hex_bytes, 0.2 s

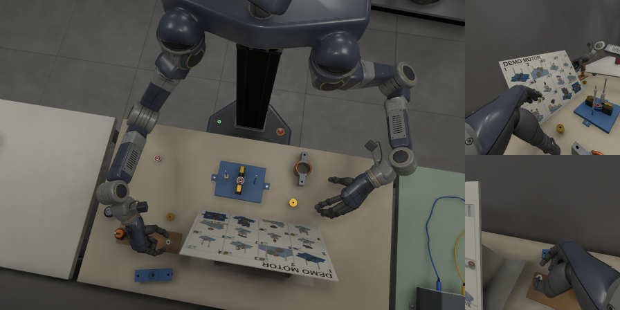R -227 1052 11, 61 78 -10, -17 1 -99, 16, tips 15 25 124, 15 69 125, 7 43 74, -10 40 66, -21 39 59. L 284 997 158, -62 78 6, 48 33 81, 96, tips 15 12 123, 21 -106 124, 4 -106 125, -13 -107 122, -28 -104 102. Base. Camera 2010, -1 96 27, 100 1 0

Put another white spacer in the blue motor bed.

7CA805845800800800D698008008008008008008008008008008008008008008008038047FE800800800000800800800800800800800800800800800800800800800800800800
